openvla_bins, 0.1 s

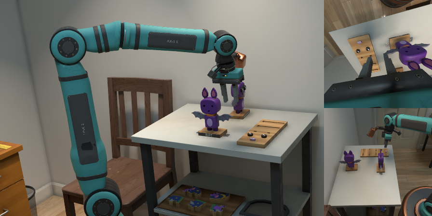R 264 -34 1681, 19 90 39, -83 -7 55, 32. Camera 642, -10 -95 -28

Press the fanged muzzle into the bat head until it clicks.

138 140 125 115 127 137 75
